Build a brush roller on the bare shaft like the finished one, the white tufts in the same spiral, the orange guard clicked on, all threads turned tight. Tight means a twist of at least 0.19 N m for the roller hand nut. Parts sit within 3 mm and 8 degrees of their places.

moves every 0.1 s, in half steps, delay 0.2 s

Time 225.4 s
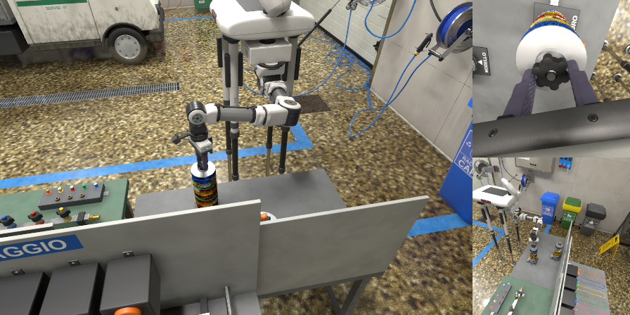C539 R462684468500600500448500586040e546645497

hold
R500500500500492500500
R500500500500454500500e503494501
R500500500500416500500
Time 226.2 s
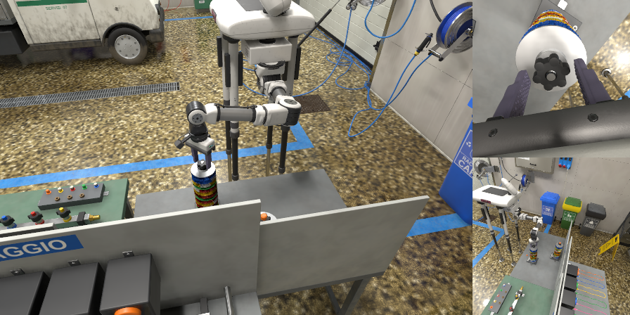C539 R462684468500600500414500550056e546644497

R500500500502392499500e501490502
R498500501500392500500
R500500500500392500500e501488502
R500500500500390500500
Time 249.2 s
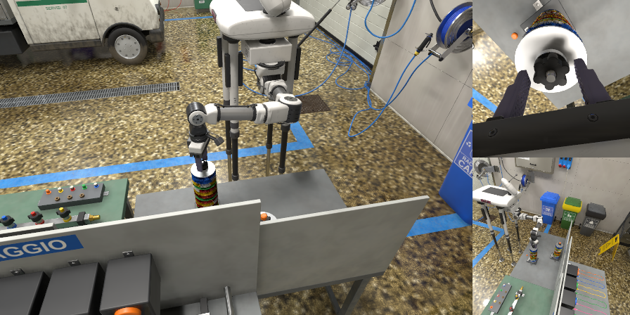C539 R461685468499600500490500400056e547641498

R500500500500392500500
R500500500500392500500e502484504
R500500500500392500500
R500500500500392500500e499484503
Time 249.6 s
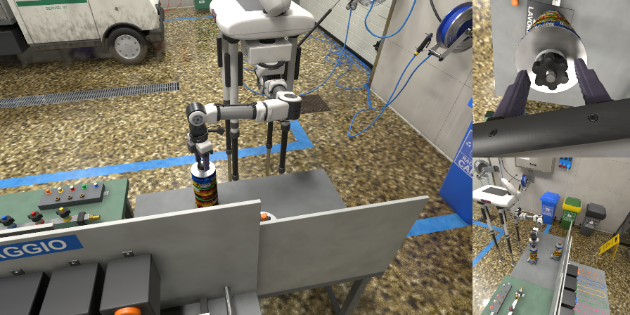C539 R462685468500600500557501418056e547639498

R500500500502392499500
R500500500502392499500e497482504
R500500500500392500500
R500500500499392498500
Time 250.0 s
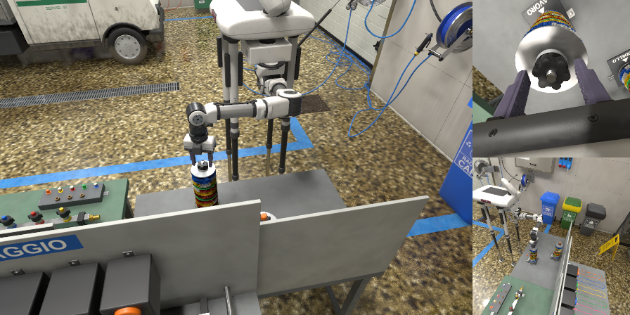C539 R461685468500600500599500484056e547636499

R500500500500390500500e498478505
R500500500500398500500
R501500502500436500500
R500500500
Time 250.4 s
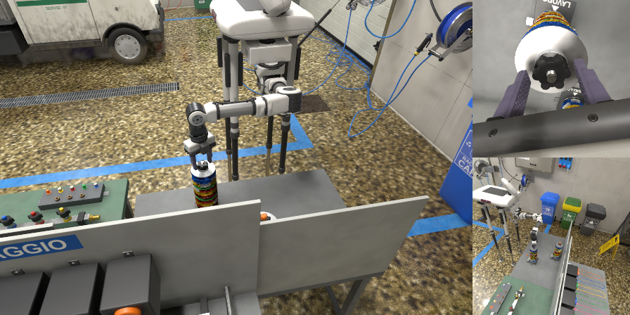C539 R461685468500600500580500560056e547632500

hold
R500500500500500500460
R500500500500500500460
R500500500500500500460
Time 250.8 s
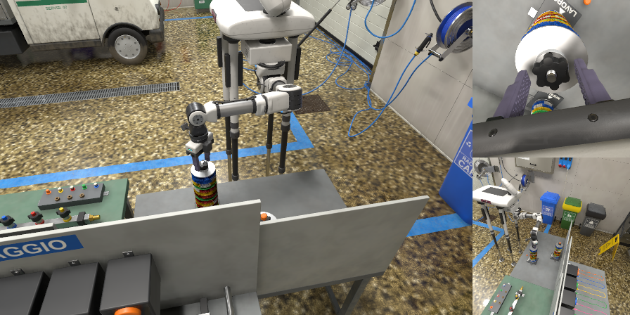C539 R461685468500600500551500586056e547630500

hold
R500500500500500500460
hold
hold
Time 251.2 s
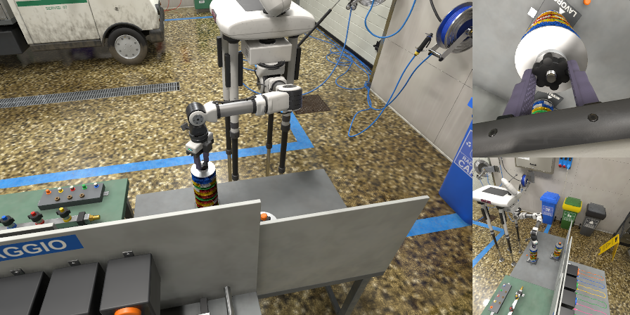C539 R462685468500600500551500586040e547630500

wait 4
R500500500500542500500
R500500500500586500500e500514496
R500500500500602500500
R500500500500602500500e501512497
R500500500501602502500
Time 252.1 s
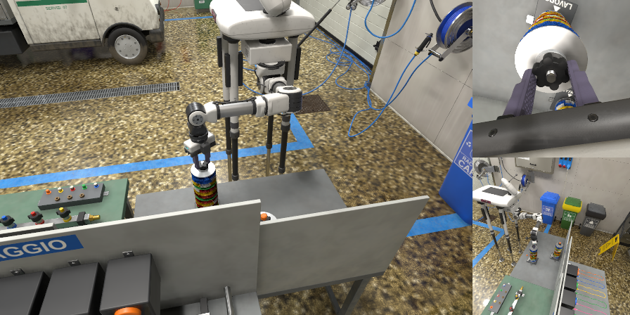C539 R462685468500600500581500559040e547632500

R500500500501604502500
R500500500501604502500e501514497
R500500500501602502500
R500500500501602502500e501512497
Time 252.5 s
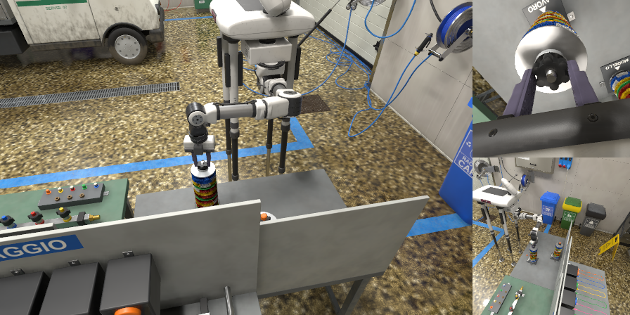C539 R462685468500600500600500497040e547636499

R500500500501604502500
R500500500501604502500e501512497
R500500500501602502500
R500500500501602502500
